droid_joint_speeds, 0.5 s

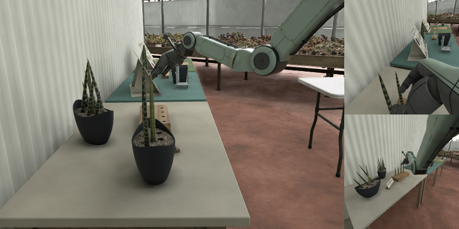R joints 31 32 73 3 -52 52, 781 -363 213, 62 23 -75, 35 -94 0, 16, tips 20 31 148, 20 81 150, 8 52 90, -14 49 79. Torso joints 765. Base. Camera 360 927 437, 24 -93 -29, -97 -24 -2

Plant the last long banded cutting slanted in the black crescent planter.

[-0.08, 0.09, -0.28, -0.10, 0.21, 0.12, 0.93, -0.003, 0.010, 0.000, 0.000, -0.010, 0.000, 0.000, 0.000, 0.000, 0.000, 0.000, 0.000, 0.000, 0.000, 0.000, 0.000]
